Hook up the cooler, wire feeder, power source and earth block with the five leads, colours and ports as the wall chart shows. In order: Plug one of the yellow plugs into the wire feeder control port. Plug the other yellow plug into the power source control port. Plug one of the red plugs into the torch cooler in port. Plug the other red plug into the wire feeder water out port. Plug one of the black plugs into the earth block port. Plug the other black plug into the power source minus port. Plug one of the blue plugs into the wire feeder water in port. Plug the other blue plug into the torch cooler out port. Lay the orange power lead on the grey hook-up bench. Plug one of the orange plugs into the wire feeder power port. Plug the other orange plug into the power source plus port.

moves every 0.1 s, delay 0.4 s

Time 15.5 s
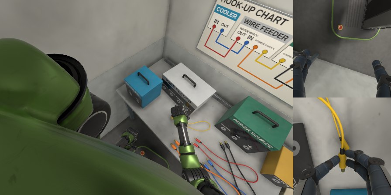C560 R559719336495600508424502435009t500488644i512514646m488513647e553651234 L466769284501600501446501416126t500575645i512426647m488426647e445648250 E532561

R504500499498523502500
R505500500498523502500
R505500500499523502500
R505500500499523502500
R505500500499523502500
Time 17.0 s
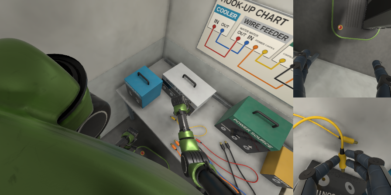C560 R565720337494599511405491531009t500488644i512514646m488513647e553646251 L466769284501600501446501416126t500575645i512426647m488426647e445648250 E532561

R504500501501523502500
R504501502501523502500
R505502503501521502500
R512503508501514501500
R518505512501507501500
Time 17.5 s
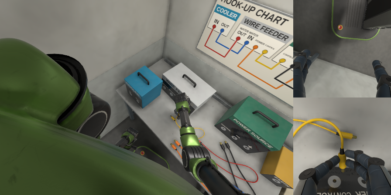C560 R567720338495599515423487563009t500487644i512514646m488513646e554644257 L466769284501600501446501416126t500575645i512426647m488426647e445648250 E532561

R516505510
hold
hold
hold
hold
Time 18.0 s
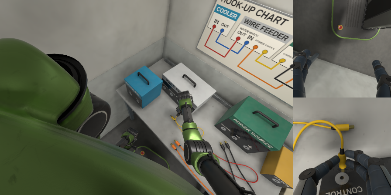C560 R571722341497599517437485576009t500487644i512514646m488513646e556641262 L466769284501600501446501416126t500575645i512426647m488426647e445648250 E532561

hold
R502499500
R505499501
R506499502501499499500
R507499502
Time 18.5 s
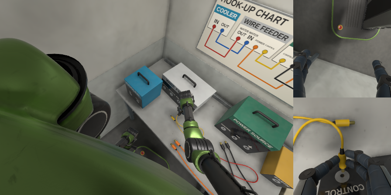C560 R573723342496599517437485576009t500487644i512514646m488513646e557640264 L466769284501600501446501416126t500575645i512426647m488426647e445648250 E532561

R506499502
R506499502
R506499503
R506499503
R506499503
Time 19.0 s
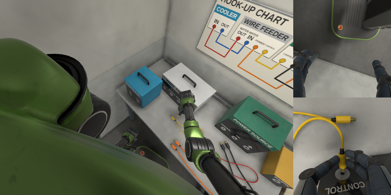C560 R575723343497598517436485576009t500487644i512514646m488513646e558639264 L466769284501600501446501416126t500575645i512426647m488426647e445648249 E532561

R506499503
R505499503t500525487
hold
hold
hold
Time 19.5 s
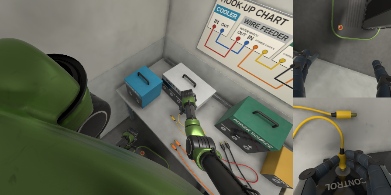C560 R577723344497598517436485576009t500487644i512514646m488513646e559638266 L466769284501600501446501416126t500575645i512426647m488426647e445648250 E532561

R502499501
R504499503
R506499504
R508499506
R509499507
R510499507i500474486
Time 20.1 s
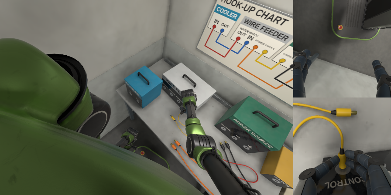C560 R578723345497598517436485576009t500487644i512514646m488513646e560637268 L466769284501600501446501416126t500575645i512426647m488426647e445648250 E532561

R509499506
R507499505
Rt500529483i500477490m500476488
hold
R504499503
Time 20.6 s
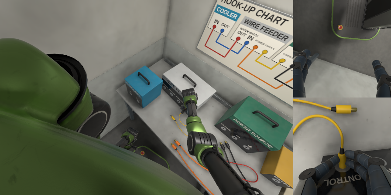C560 R580723347497599516436485576009t500487644i512514646m488513646e561636270 L466769284501600501446502416126t500575645i512426647m488426647e445648250 E532561

R502499501
R500500499
R498500498
hold
hold
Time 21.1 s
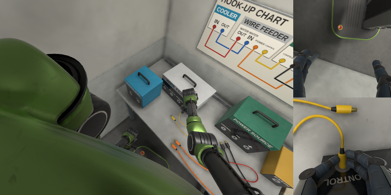C560 R580722347497599517436485576009t500487644i512514646m488513646e561636270 L466769284501600501446502416126t500575645i512426647m488426647e446648250 E532561

hold
R500499499
Rt500522488i500482492m500481491
Rt500508497i500494498m500493498
Rt500499500i500501500m500501500
R500500499t500498500i500502500m500502500
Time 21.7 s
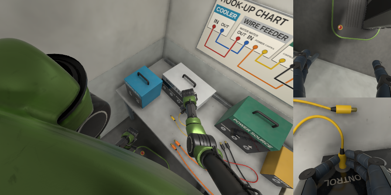C560 R579722346497598517436485576009t500487644i512514646m488513646e560637268 L466769284501600501446501416126t500575645i512426647m488426647e445648250 E532561

Rt500497500i500503500m500503500
Rt500497500i500504500m500504500
Rt500495500i500505500m500506499
Rt500495501i500503500m500504500
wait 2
R500499499
hold
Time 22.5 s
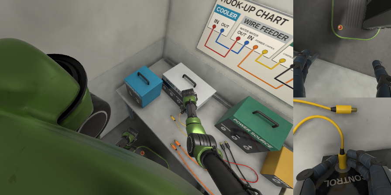C560 R579723346497598517436485576021t500481644i512520646m488519646e560637268 L466769284501600501446501416126t500575645i512426647m488426647e445648249 E532561

hold
R496486495
R491474492500499500500
R489472490499493499500
R489479490499486499500
R491486491498481498500
R491490492498479498500
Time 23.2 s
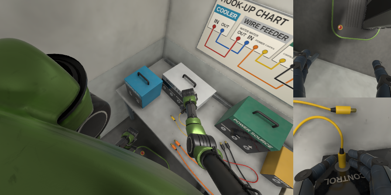C560 R578720345497598517436485576025t500479645i512521646m488521647e559637267 L465769284501600501446501416126t500575645i512426647m488426647e445648249 E532561

R491492493498478498500
R490493492499477498500
R490495491499477498500
R490495491499477498500
R490496491499478498500
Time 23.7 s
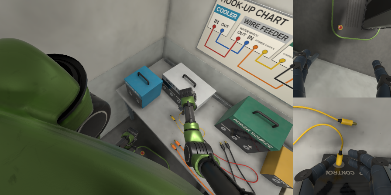C560 R574713342496599515421488560025t500479645i512521646m488521647e557642260 L466769284501600501446501416126t500575645i512426647m488426647e445648250 E532561

R489497491499478498500
R489499491499478498500
R489500492500477497500
R489502492500477497500
R489504493500477497500
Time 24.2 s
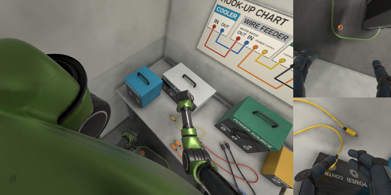C560 R569711338494599510404491528025t500479645i512521646m488521647e554646252 L466769284501600501446501416126t500575645i512426647m488426647e445648250 E532561

R489506493500478498500
R489507494500478498500
R490509495501478498500
R491509496501478498500
R492510496501477498500
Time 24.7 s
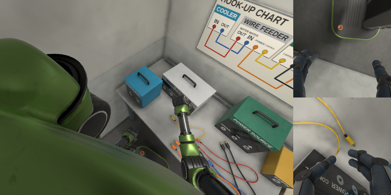C560 R565712336495600508400495498025t500479645i512521646m488521647e553648246 L466769284501600501446501416126t500575645i512426647m488426647e445648250 E532561

R492510497501477498500
R493511497501478497500
R493512498502480498500
R492515498501485498500
R492517498501490499500
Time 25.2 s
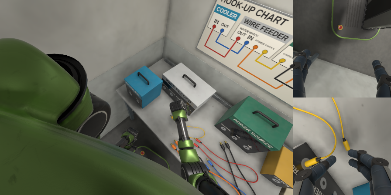C560 R561716334496600506407498462025t500479645i512521646m488521647e552650238 L466769284501600501446501416126t500575645i512426647m488426647e445648250 E532561

R493513499
hold
hold
hold
hold
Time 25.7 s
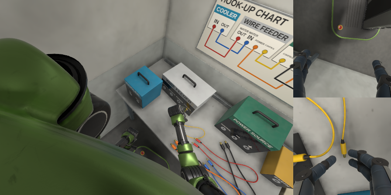C560 R558722334497600507417501444025t500479645i512521646m488521647e552651236 L466769284501600501446501416126t500575645i512426647m488426647e445648250 E532561

R501506498
R501513497500499500500
R501521496
R500523497501498501500
R500523497
R500521498
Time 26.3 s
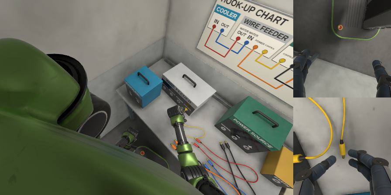C560 R557724334497600507417501444025t500479645i512521646m488521647e552651236 L466769284501600501446501416126t500575645i512426647m488426647e445648250 E532561

R500517498
R500513499t500499500
R500508499
hold
Ri500500501
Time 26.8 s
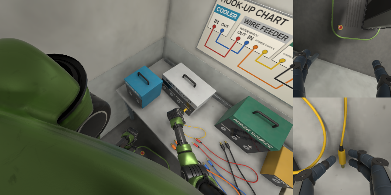C560 R557734333496600507419501442025t500479645i512521646m488521647e552650238 L466769284501600501446501416126t500575645i512426647m488426647e445648250 E532561

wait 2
Rt500505500i500497501m500495500
hold
R500502499500500500500t500505500i500496501m500495500
Rt500505500i500496500m500494500
Rt500505500i500495500m500495500
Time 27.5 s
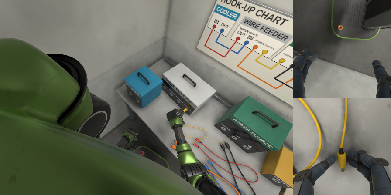C560 R557735334496600507419501442026t500477645i512520646m488521647e552650239 L466769284501600501446501416126t500575645i512426647m488426647e445648250 E532561

Rt500505500m500494500
Rt500499500i500496501m500500499
R501502499t500505498i500498499m500495498
Rt500512495i500492497m500489496
Rt500520491i500487495m500484494
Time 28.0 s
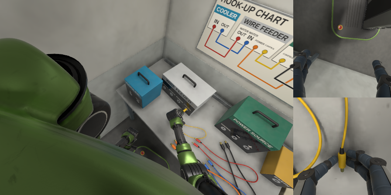C560 R557735334496600507419501442015t500484646i512517646m488514647e552650239 L466769284501600501446501416126t500575645i512426647m488426647e445648250 E532561

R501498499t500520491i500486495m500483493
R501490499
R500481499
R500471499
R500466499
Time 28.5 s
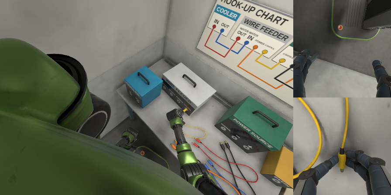C560 R557735333496600507419501442011t500486645i512515646m488513647e552650238 L466769284501600501446501416126t500575645i512426647m488426647e445648250 E532561

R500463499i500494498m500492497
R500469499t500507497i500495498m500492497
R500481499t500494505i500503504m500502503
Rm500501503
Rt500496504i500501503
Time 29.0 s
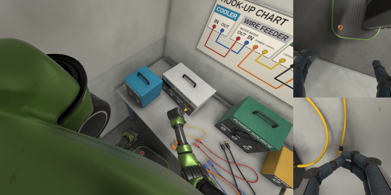C560 R557726333496600507419501442000t500498640i512506643m488504643e552651235 L466769284501600501446501416126t500575645i512426647m488426647e445648250 E532561

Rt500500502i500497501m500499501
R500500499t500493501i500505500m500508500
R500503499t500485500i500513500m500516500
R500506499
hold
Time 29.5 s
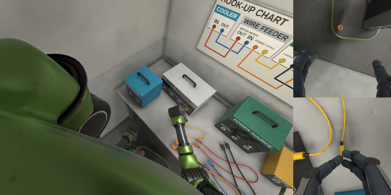C560 R557720333496600507419501442000t500493645i512508647m488505647e552651234 L466769284501600501446501416126t500575645i512426647m488426647e445648250 E532561

R500503499
hold
Ri500501500
hold
hold
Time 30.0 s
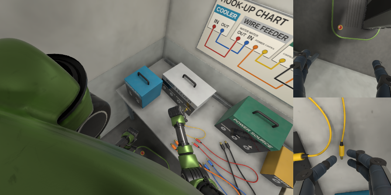C560 R557721333496600507419501442023t500479645i512519647m488519647e552651234 L466769284501600501446501416126t500575645i512426647m488426647e445648250 E532561

R499504499500501500500
R499512501500503500500
R498519502500504500500
R498524503500505500500
R498525503500505500500
R499525501500504500500
R500521500
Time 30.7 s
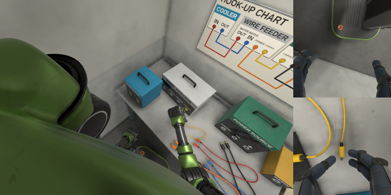C560 R557723333496600507418501443026t500478645i512521647m488521647e552651235 L466769284501600501446501416126t500575645i512426647m488426647e445648250 E532561

R500516499
R500510499
R500505499
hold
Rt500500501
